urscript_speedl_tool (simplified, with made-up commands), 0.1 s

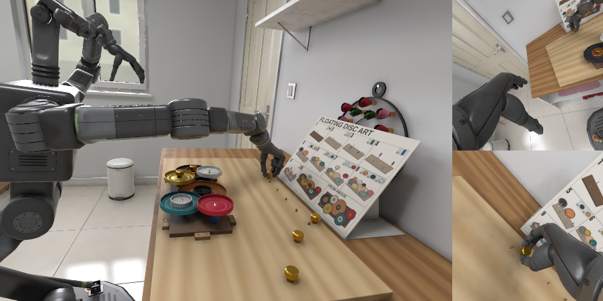R 191 334 888, 0 100 0, 90 0 43, 19, tips 15 31 125, 24 64 126, 6 65 125, -10 41 58, -21 40 53. L -413 24 1062, 0 100 0, -89 0 -46, 96, tips 15 12 123, 21 -106 124, 4 -106 125, -13 -107 122, -28 -104 102. Base. Camera 372, 2 27 96, 100 -7 0

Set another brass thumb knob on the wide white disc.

right: speedl(in_tool([0.000, 0.001, -0.075, 0.00, 0.00, 0.00]), a=5)
right: rq_move(244)
right: set_thumb([0.000, 0.000, 0.000])
right: set_index([0.000, 0.000, 0.000])
right: set_middle([0.000, 0.000, 0.000])
right: set_ring([0.000, 0.000, 0.000])
right: set_little([0.000, 0.000, 0.000])
left: speedl(in_tool([0.000, 0.000, 0.000, 0.00, 0.00, 0.00]), a=5)
left: rq_move(0)
left: set_thumb([0.000, 0.000, 0.000])
left: set_index([0.000, 0.000, 0.000])
left: set_middle([0.000, 0.000, 0.000])
left: set_ring([0.000, 0.000, 0.000])
left: set_little([0.000, 0.000, 0.000])
set_base([0.000, 0.000, 0.00])
